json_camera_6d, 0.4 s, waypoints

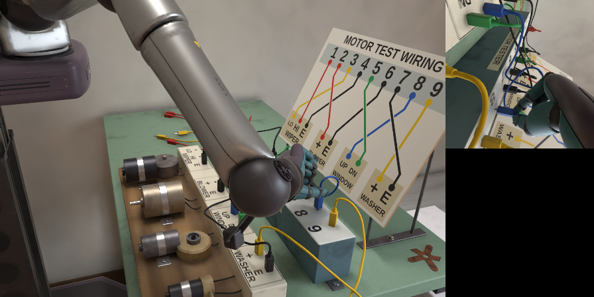R 167 74 691, 79 34 50, -31 -49 82, 0, tips 11 41 124, 16 56 127, 6 44 64, -10 41 57, -21 40 52. Base. Camera 489, 0 -90 -43
{"arm": {"position": [0.167, 0.074, 0.691], "rotation": [-0.524, 0.804, 0.280, -0.310, -0.486, 0.817], "gripper": 0.000, "thumb": [0.011, 0.041, 0.124], "index": [0.016, 0.056, 0.127], "middle": [0.006, 0.044, 0.064], "ring": [-0.010, 0.041, 0.057], "little": [-0.021, 0.040, 0.052]}, "base": [0.000, 0.000, 0.000]}

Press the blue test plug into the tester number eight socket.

{"arm": {"position": [0.166, 0.086, 0.696], "rotation": [-0.529, 0.802, 0.277, -0.308, -0.486, 0.818], "gripper": 0.000, "thumb": [0.017, 0.059, 0.117], "index": [0.020, 0.033, 0.118], "middle": [0.006, 0.045, 0.062], "ring": [-0.011, 0.043, 0.056], "little": [-0.021, 0.041, 0.051]}, "base": [0.000, 0.000, -0.001]}
